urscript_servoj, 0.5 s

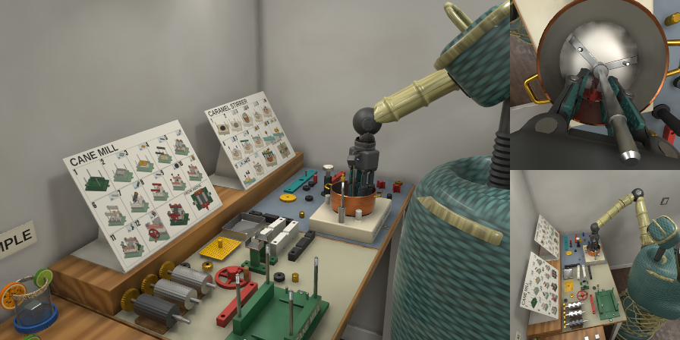R joints 153 42 26 124 -55 -57 139, 587 -247 88, 0 6 -100, 100 -4 0, 30. Torso joints 510. Base. Camera -284 712 632, 79 -51 -34, -55 -83 -3
servoj([2.6651, 0.7315, 0.4483, 2.1726, -0.9633, -0.9998, 2.4287])
rq_move(186)
set_torso([0.510])
set_base([0.000, 0.000, 0.0000])

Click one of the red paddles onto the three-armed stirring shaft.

servoj([2.6666, 0.7451, 0.4591, 2.1703, -0.9600, -1.0147, 2.4263])
rq_move(254)
set_base([0.000, 0.000, 0.0002])
